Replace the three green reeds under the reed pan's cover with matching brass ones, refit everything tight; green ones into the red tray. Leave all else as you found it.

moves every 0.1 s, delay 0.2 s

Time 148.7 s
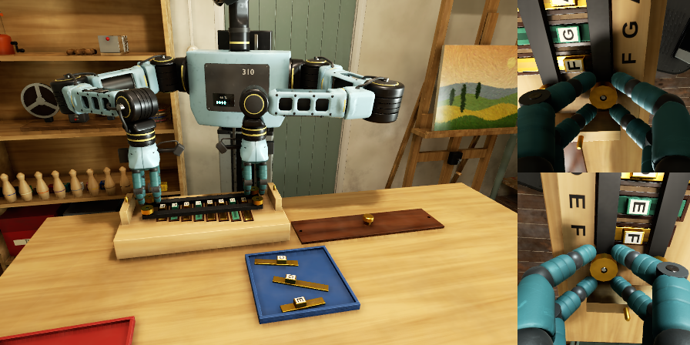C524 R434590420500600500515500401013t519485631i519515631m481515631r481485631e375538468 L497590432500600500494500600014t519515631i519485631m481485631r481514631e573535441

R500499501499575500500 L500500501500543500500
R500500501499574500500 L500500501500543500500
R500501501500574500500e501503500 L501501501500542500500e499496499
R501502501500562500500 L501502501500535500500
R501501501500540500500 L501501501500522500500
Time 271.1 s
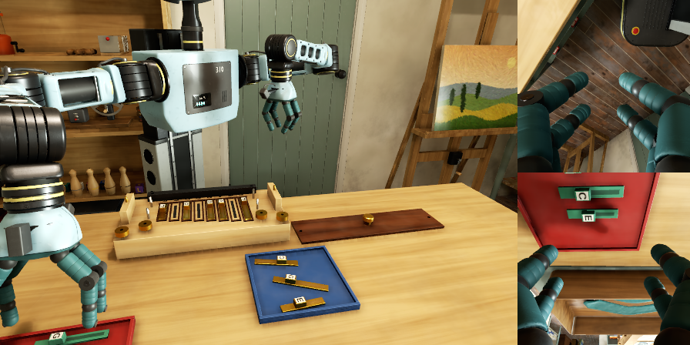C524 R437578323507595468598500521083t519451631i519551631m481549631r481450632e385527400 L516562479506600506427500569028t519522631i519478631m481478631r481522631e558519540

R536480555511500502500t500512500i500489500m500488500r500511500 L464498451504565485500e460479441
R536480556511500502500t500512500i500489500m500488500r500511500 L465498453500563485500e463488452
R536480556511499502500t500512500i500488500m500488500r500512500 L468498457498558487500e469492464
R536480556511499502500t500505500i500488500m500489500r500512500 L474498466497547490500
R536480556512499502500t500506500i500489500m500495500r500507500e519489493 L481498476497534493500
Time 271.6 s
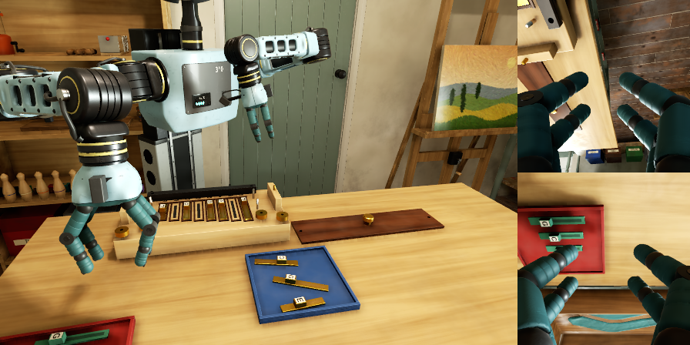C524 R451571344504598481598500520048t519470631i519535631m481532631r481466632e387525400 L503561458529596498507500600028t519522631i519478631m481478631r481522631e544507514

R535481553511500502500i500494500m500495500r500506500e521487493 L489499487498520496500
R532483549510500502500t500504499i500495499m500494499r500506499 L495499495498509498500
R526486540508500502500t500511497i500485495m500483495r500517495
R518490529507500501500t500501500i500499500m500499500r500502500
R511493518t500498501m500504501
